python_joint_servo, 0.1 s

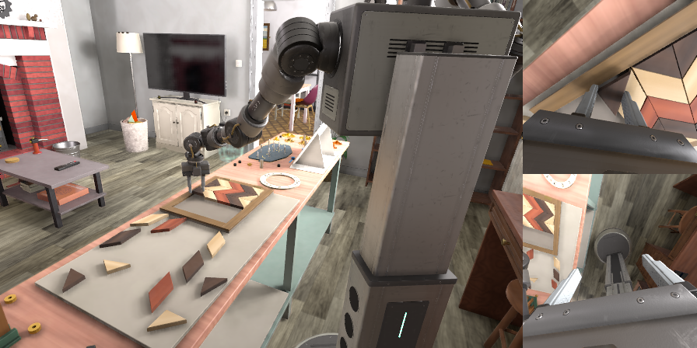R joints 128 6 -85 127 -71 35 -141, 315 -26 550, 0 0 -100, 0 -100 0, 110. L joints 39 15 35 37 43 -73 -64, 518 569 52, 0 0 -100, 23 -97 0, 43. Torso joints 902. Base. Camera -699 415 621, 92 -9 -38, -9 -100 4
right.servo_j([2.242, 0.102, -1.477, 2.216, -1.244, 0.614, -2.461])
right.gripper.move(0.110)
left.servo_j([0.685, 0.270, 0.614, 0.639, 0.742, -1.271, -1.121])
left.gripper.move(0.043)
torso.move(0.902)
base.move(0.000, 0.000, 0.000)

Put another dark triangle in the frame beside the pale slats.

left.servo_j([0.692, 0.270, 0.627, 0.611, 0.719, -1.245, -1.103])
left.gripper.move(0.038)
